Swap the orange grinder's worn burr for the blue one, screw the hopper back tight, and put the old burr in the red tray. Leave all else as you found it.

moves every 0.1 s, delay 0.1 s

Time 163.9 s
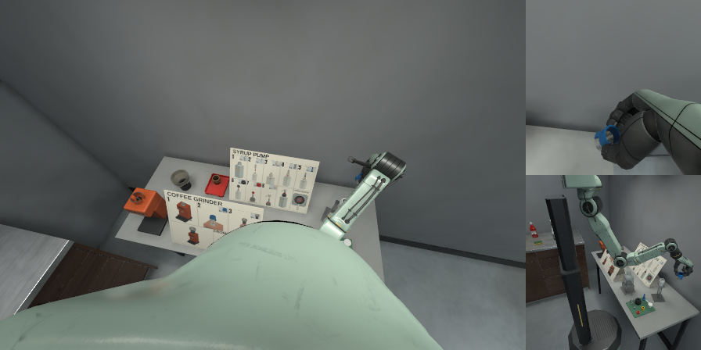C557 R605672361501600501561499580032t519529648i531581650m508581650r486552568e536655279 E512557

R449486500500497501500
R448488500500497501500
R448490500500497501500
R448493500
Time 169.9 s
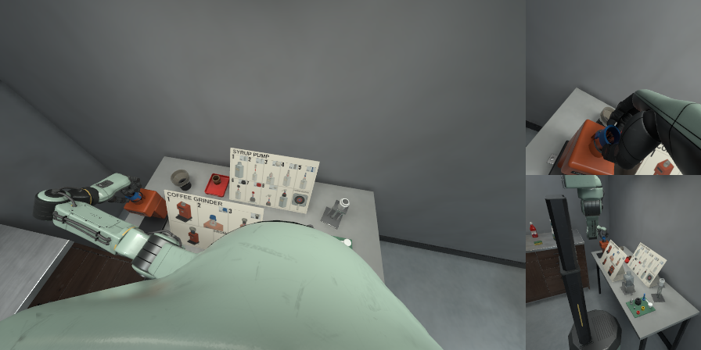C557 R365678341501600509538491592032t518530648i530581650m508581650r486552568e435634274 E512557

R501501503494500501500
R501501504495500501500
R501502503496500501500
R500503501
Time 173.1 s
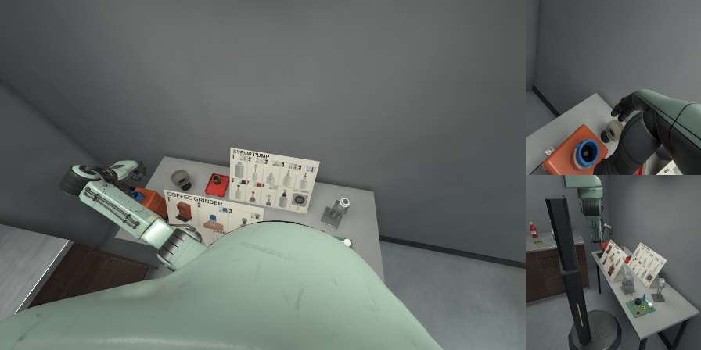C557 R371673352501600500492500600101t519496649i531616650m508616650r486548580e449642280 E512557

R514508523500483501500
R515509522500483500500
R514509522500483501500
R514511522500483501500
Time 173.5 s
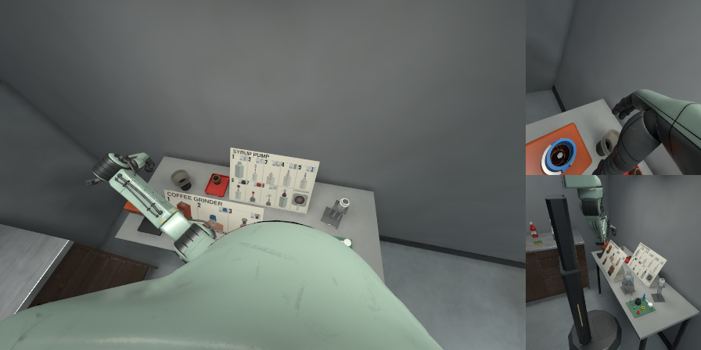C557 R377677362500600500466500594110t519491649i531621650m508621650r486548580e457645285 E512557

R514512522501483500500
R513512521501483500500
R513513521500483501500
R512515520499483501500
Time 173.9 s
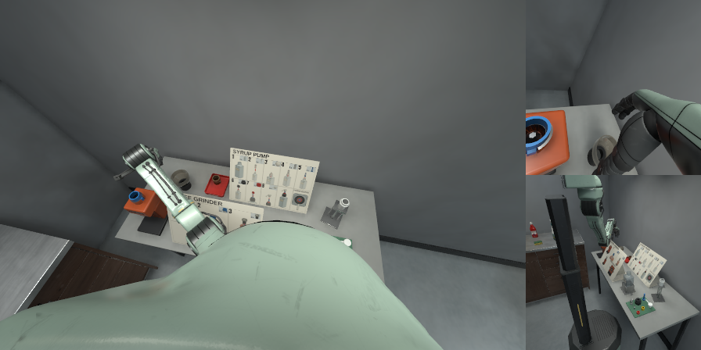C557 R383682372501600501442500581111t519491649i531621650m508621650r486548580e463646290 E512557

R512516519500483501500
R511518518500482500500
R510521516500483500500
R509521514500483501500
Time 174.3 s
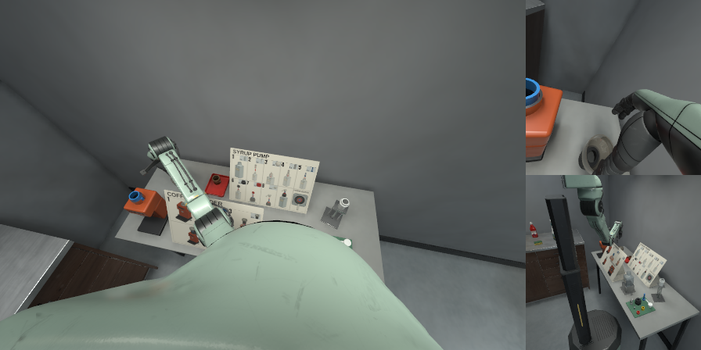C557 R388690380501600500422501562111t519491649i531621650m508621650r486548580e466643298 E512557

R507523510500483501500
R505523507500485500500
R504520505500487500500
R502515502500490501500
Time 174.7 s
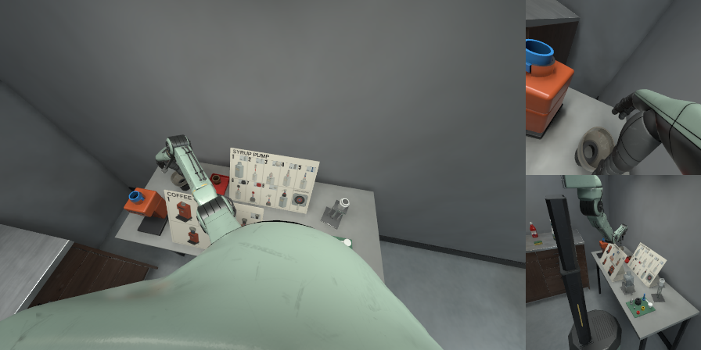C557 R391700384501600500409501541111t519491649i531621650m508621650r486548580e466637305 E512557

R501509500501494501500
hold
R500500500500500500500
hold
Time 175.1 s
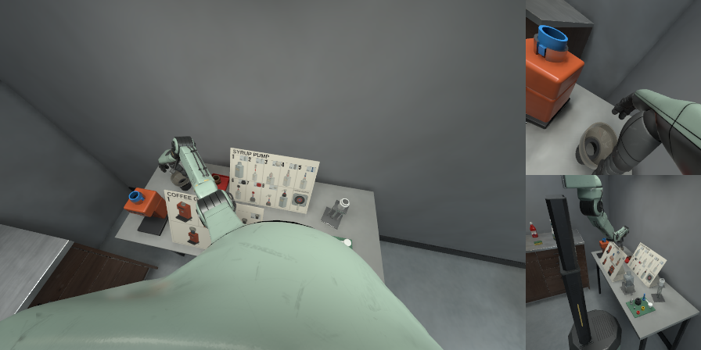C557 R391704385500600500406499534111t519491649i531621650m508621650r486548580e466636307 E512557

hold
R500507500
R500513501500501500500
R500516501
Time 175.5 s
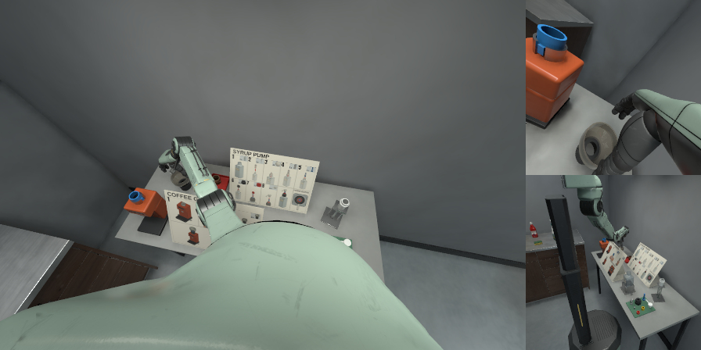C557 R391706385500600500406500534111t519491649i531621650m508621650r486548580e466636307 E512557

R499516500500501500500
R500516500500501500500
R500515500500501500500
R500513500
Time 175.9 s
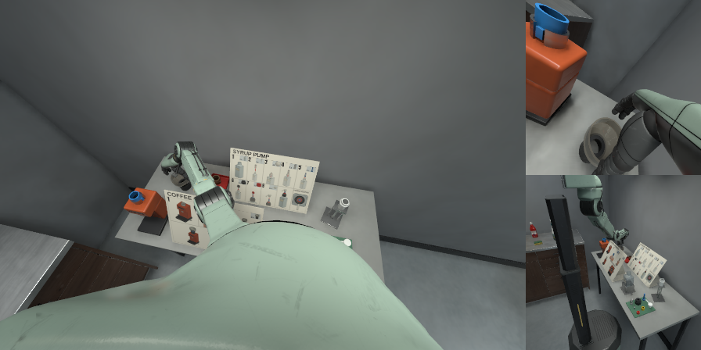C557 R391713385500600500407500536111t519491649i531621650m508621650r486548580e465633309 E512557

R500510500
R500505500
hold
hold
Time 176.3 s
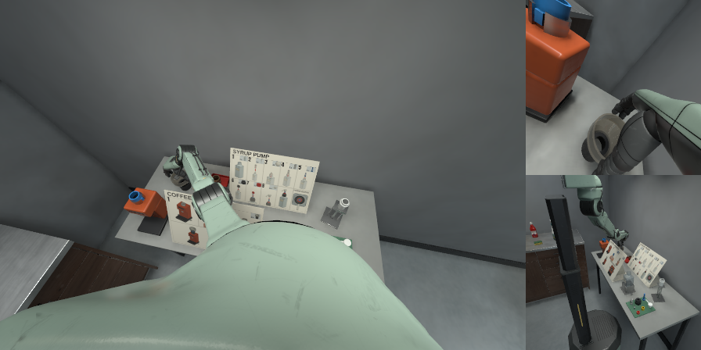C557 R391716385500600500407500536111t519491649i531621650m508621650r486548580e464632310 E512557

R501500500t501502500i500498500m500498500
Rt501506500i500495500m500494500
Rt500508500i500492500m500491500
Rt500510500i500490500m500490500
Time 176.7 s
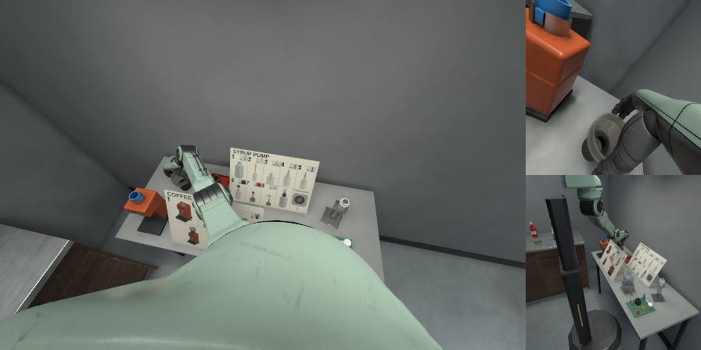C557 R391717385500600500407500536102t520496649i531617650m508617650r486548580e464632310 E512557

Rt500510500i500490500m500489500
Rt500503500i500499500m500498500
Rt500513501i499495501m500495500r500501498
Rt501527500i499489501m500489499r500500496
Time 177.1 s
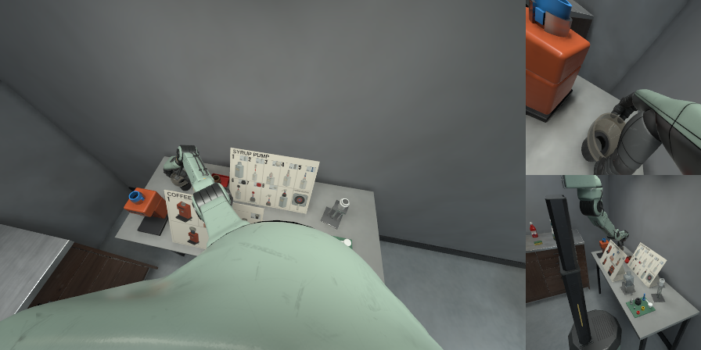C557 R391717385500600500407500536088t520502649i531610650m508609650r486548580e464632310 E512557

Rt502535497i499483500m500483498
Ri499483500r500500496
Rt502534497i499481500m500482498r500500497
Rr500500497
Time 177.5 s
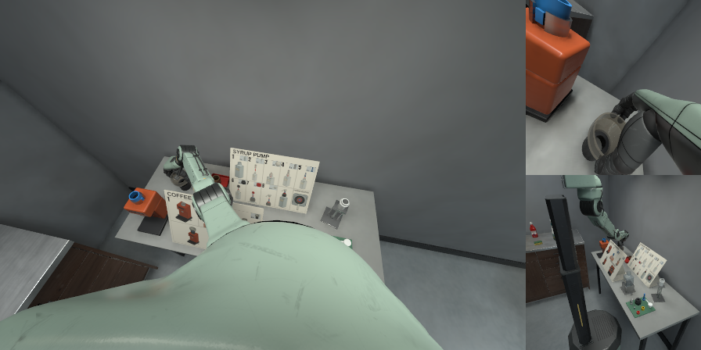C557 R391717385500600500407500536084t520506649i531609650m508609650r486548575e464632310 E512557

Rm500482498r500501497
R500498500r500501497
R500490500500498500500
R500480500500496500500r500501497
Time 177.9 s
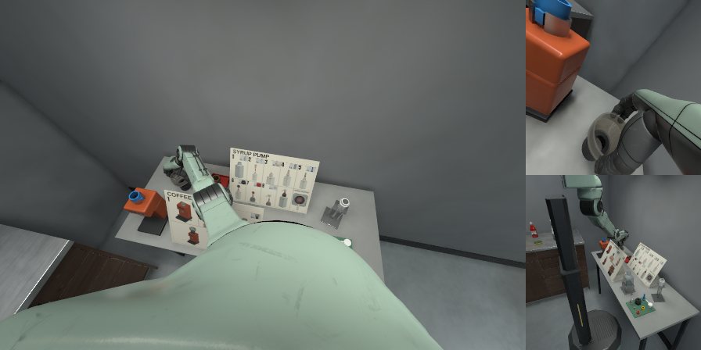C557 R391716385500600500407500536084t520506649i531608650m508608650r486549571e465633310 E512557

R500468500500493501500
R500460499500491501500
R500455498499490501500r500502498
R499452497498490501500
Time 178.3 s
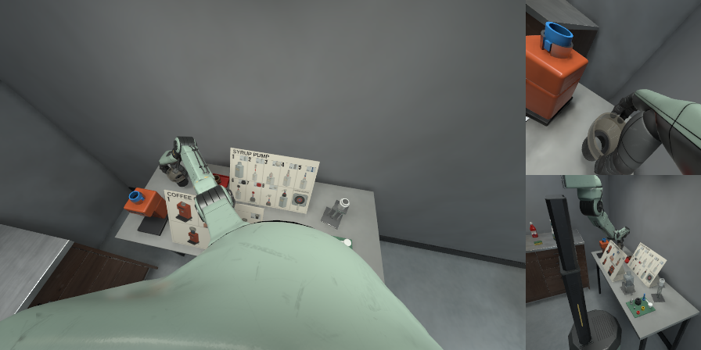C557 R391701385499600500403499525084t520506649i531608650m508608650r486550568e466634309 E512557

R497450496499490502500
R496451493499489502500
R495452490499489501500
R494452488499489501500
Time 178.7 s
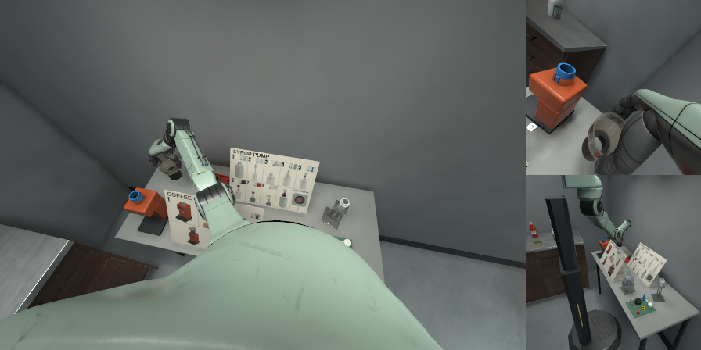C557 R389679382496600500400496509084t520506649i531608650m508608650r486552567e465631312 E512557

R491454484498489501500
R488456479499490501500
R485462473499490501500
R482469467499489502500
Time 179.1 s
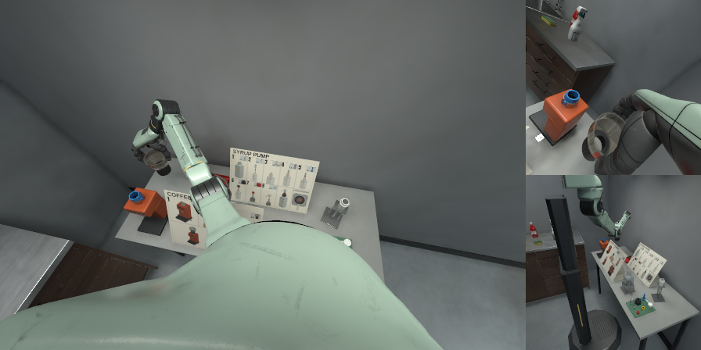C557 R385660374494600499400494493084t520506649i531608650m508608650r486552567e461628312 E512557

R480477463499489502500
R478485460499489501500
R479492462499490501500
R481497464499491501500
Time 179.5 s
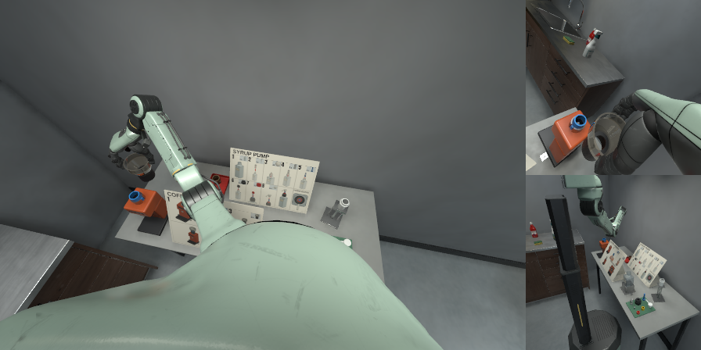C557 R376651358493600498403492477084t520506649i531608650m508608650r486552567e456629308 E512557

R484502469499492501500
R486507474500493502500
R490513482500494502500
R494518489499495501500
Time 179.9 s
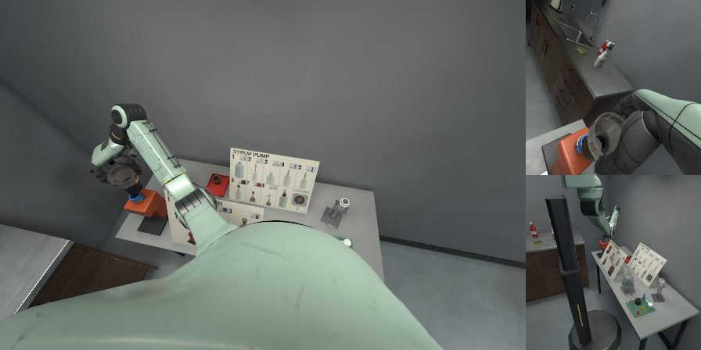C557 R369653345491600497407490466084t520506649i531608650m508608650r486552567e454632302 E512557

R498519496
R500517499500499500500
R501509500500499500500
Rt501534496
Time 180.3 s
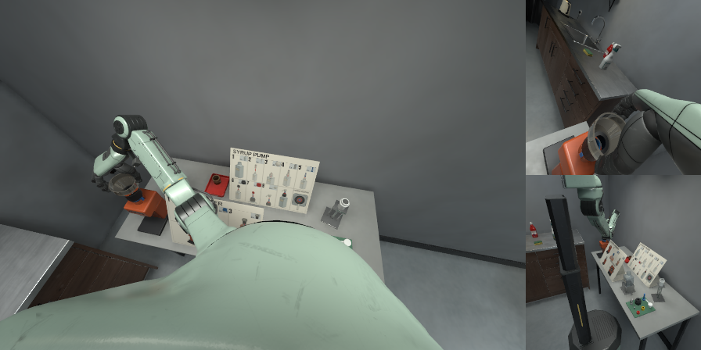C557 R368661343491600496408490462084t520506649i531608650m508608650r486552567e454633301 E512557

R500499500
hold
R500500500
R500502500
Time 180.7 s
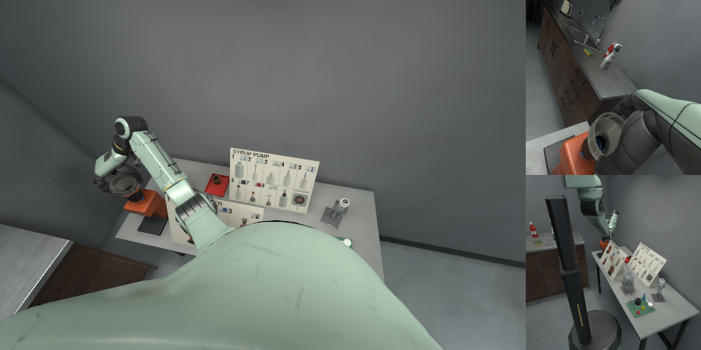C557 R368661343491599496408490462084t520506649i531608650m508608650r486552567e454633301 E512557

R501504500
R501505500
R500505500
R499504499
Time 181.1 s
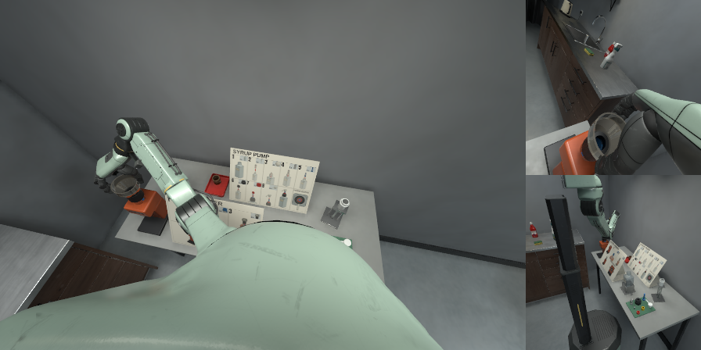C557 R368663343491599496408490462084t520506649i531608650m508608650r486552567e454634301 E512557

R498502498
R497501498501500499500
R495500498501500498500
R495499498502500497500
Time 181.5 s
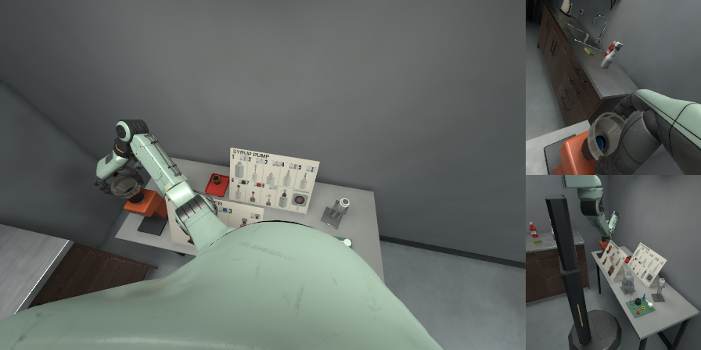C557 R367664343492600496408491462084t520506649i531608650m508608650r486552567e453633300 E512557

R495499498502499496500
R496499498502492496500
R497500499502486496500
R499501500501483498500
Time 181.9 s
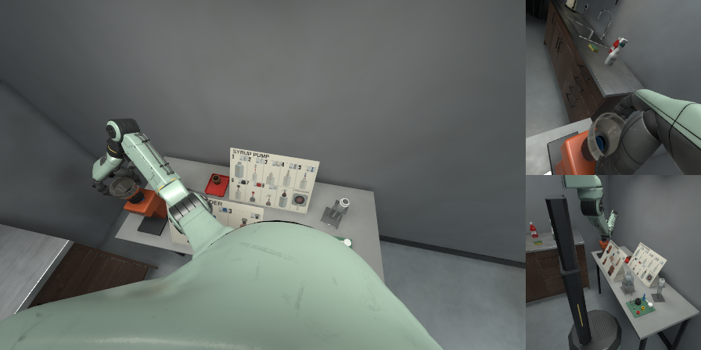C557 R365664342498600499411498454084t519505649i531608651m508608650r486552567e448628302 E512557

R500502500500482500500
R501502500500483500500
R500502500500483500500
R500502500500483500500
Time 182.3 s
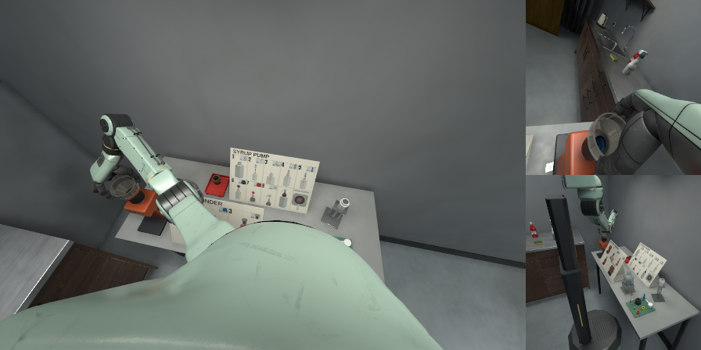C557 R365665342500600499427499432084t519505649i531608651m508608650r486552567e443618307 E512557

R500502500500483500500
R500502501500484500500
R500502501500485500500t502535497i497483499m501483498
R501502500501489500500t497535497
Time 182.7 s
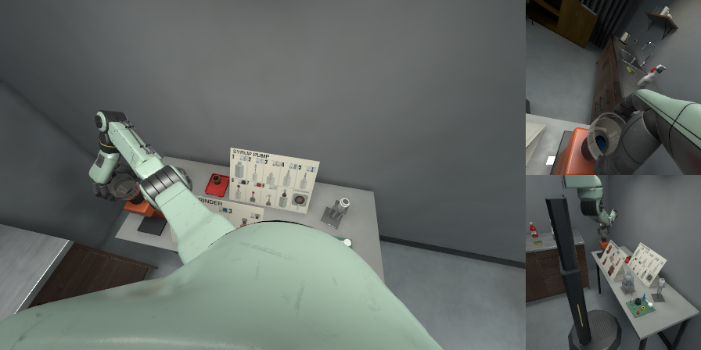C557 R365666342500600499446499416083t525505649i530608650m507607650r486552567e438604312 E512557

Rt492534497i500482500m502485498
R503502499500497500500t489533497
Rt487532497i501483500m503486498
Rt486531497
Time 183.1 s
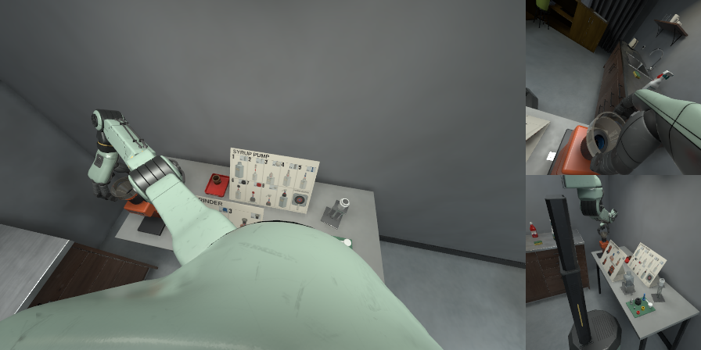C557 R364666342499600500450500413083t528506649i529609650m506607650r486552567e437603312 E512557

R503502499500501499500
R503502499500507499500t484532496
R502502499500512500500t486534496i501482500m503485498
R502502499500516500500
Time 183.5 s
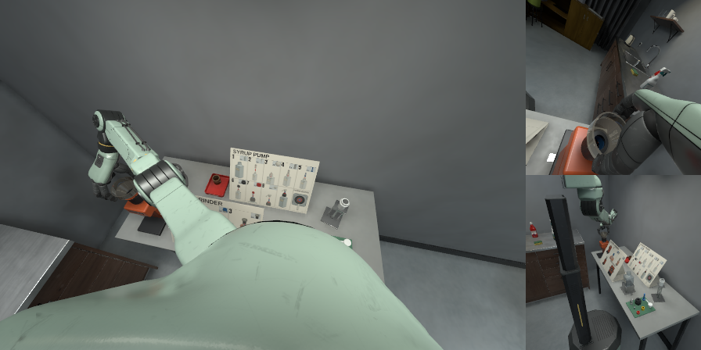C557 R365666342500600500442500419084t521506649i530609650m508608649r486552567e440612309 E512557

R501502500500519500500t494534496m501483498
R499502501500522500500t500534497m500481498
R498502501501526500500t504533497i497483500
R499502501501531500500
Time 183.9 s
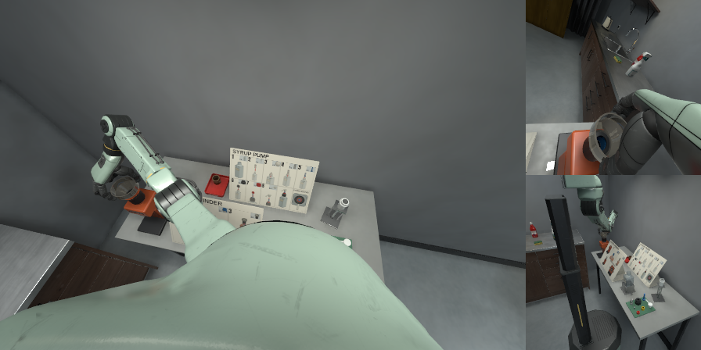C557 R365666342500600500420500441083t513506648i533608650m510609649r486552567e447626303 E512557

R499502501500535500500t504534497
R499502501500537500500
R499502500501538500500t505534497i496483500m499482498
R500502500501538500500
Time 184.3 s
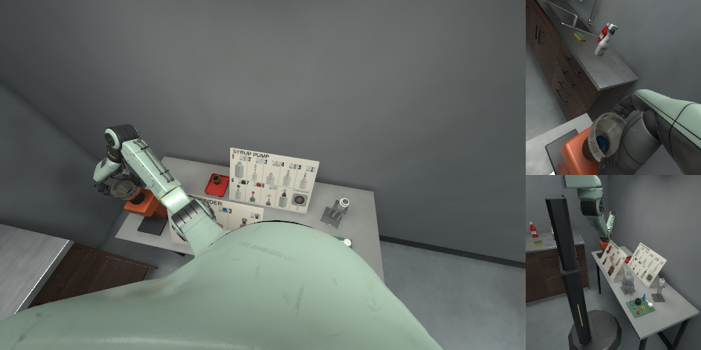C557 R365666342500600500401500489083t515506649i533608650m510609649r486552567e454639293 E512557

R500501500500539500500
R500501500500539499500t505535497m499482498
R500501500500538500500
R500501500501538500500
